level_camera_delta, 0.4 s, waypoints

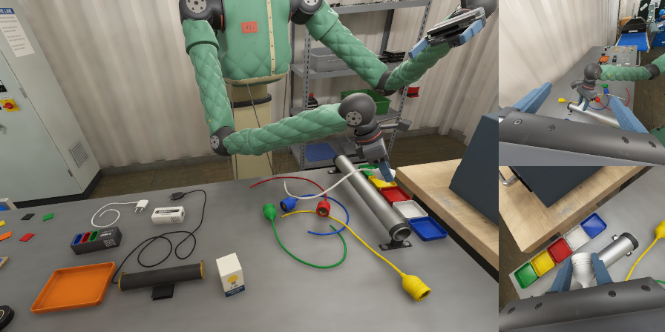R 356 420 563, 49 86 -15, -31 1 -95, 35. L 481 123 705, -76 33 -57, -45 38 81, 110. Camera 571, -4 54 84, 100 8 0

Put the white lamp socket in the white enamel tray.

R573566494500497502494 L499500500
